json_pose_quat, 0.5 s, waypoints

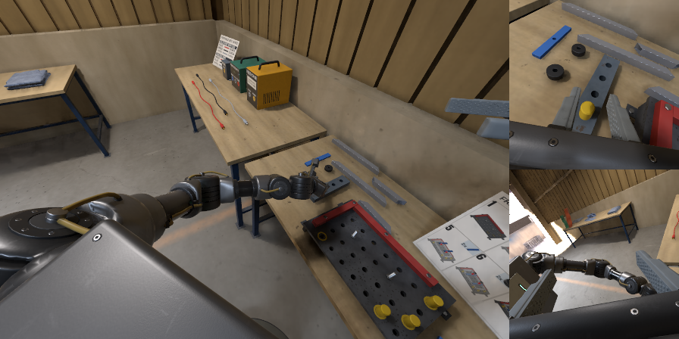R 465 -98 594, -7 99 -11, 97 5 -23, 110. L 714 61 115, 80 -24 -55, -28 -96 1, 37. Base. Camera 121 40 727, 61 35 -72, 50 -87 0
{"right": {"position": [0.465, -0.098, 0.594], "rotation": [0.536, -0.567, -0.485, -0.394], "gripper": 0.110}, "left": {"position": [0.714, 0.061, 0.115], "rotation": [0.070, 0.871, -0.122, 0.470], "gripper": 0.037}, "base": [0.000, 0.000, 0.000]}

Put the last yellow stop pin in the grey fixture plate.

{"right": {"position": [0.465, -0.098, 0.595]}, "left": {"position": [0.728, 0.060, 0.092], "rotation": [0.055, 0.873, -0.101, 0.474]}}
